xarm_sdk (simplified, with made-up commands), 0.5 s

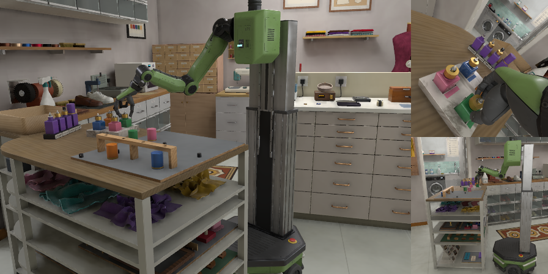R 541 -409 972, -4 -4 -100, 69 -73 0, 35, tips 15 22 125, 23 72 126, 6 72 125, -10 40 66. Base. Camera 1475 1055 1260, -69 -68 -24, -70 72 -2
arm.set_servo_cartesian([541.0, -408.5, 971.7, 180.0, 2.9, 43.4])
arm.set_gripper_position(307)
arm.move_thumb(15.1, 22.1, 124.5)
arm.move_index(23.5, 71.6, 125.5)
arm.move_middle(6.3, 71.9, 124.8)
arm.move_ring(-10.4, 40.5, 66.1)
base.move(0.0, 0.0, 0.0)

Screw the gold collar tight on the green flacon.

arm.set_servo_cartesian([540.8, -408.2, 971.5, 179.9, 9.0, 53.7])
arm.move_thumb(15.3, 21.8, 124.5)
arm.move_index(23.5, 71.8, 125.6)
arm.move_middle(6.3, 72.0, 124.7)
arm.move_ring(-10.4, 40.5, 66.2)
